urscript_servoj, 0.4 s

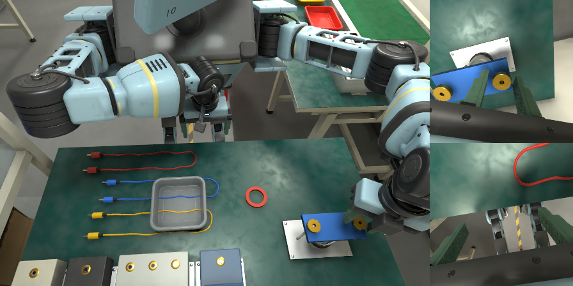R joints 144 6 -93 122 105 -79 115, 305 33 47, 0 1 -100, 0 -100 -1, 110. L joints 145 40 -99 69 103 -98 -1, 627 322 132, 0 -1 -100, 50 87 -1, 39. Torso joints 264. Base. Camera 739 -3 644, -55 8 -83, 11 99 2
servoj([2.5201, 0.1023, -1.6263, 2.1346, 1.8371, -1.3749, 1.9998]) # right
rq_move(0) # right
servoj([2.5362, 0.7011, -1.7288, 1.2080, 1.7973, -1.7168, -0.0213]) # left
rq_move(165) # left
set_torso([0.264])
set_base([0.000, 0.000, 0.0000])

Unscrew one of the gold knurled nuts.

servoj([2.5195, 0.1023, -1.6271, 2.1346, 1.8362, -1.3744, 1.9997]) # right
servoj([2.5084, 0.7024, -1.6794, 1.2042, 1.7686, -1.7408, -0.9658]) # left
